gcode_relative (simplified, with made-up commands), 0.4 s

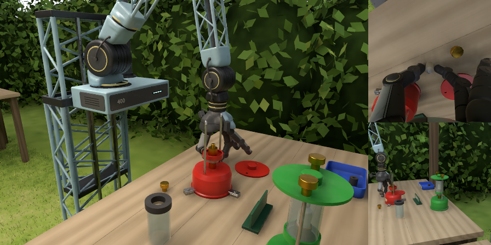R 506 56 30, -1 0 -100, 48 88 0, 21, tips 0 -23 176, 30 120 161, 0 21 178, -30 125 156. Camera 876 -686 426, -53 79 -31, 83 56 0

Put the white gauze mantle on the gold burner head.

G91 G1 X0.1 Y0.1 Z1.8 A0.0 B0.0 C0.0 S2.9
M100 (thumb) 0.0 0.2 0.0
M100 (index) 0.0 -2.4 2.2
M100 (middle) 0.0 -2.8 -0.5
M100 (ring) 0.0 -3.4 3.0
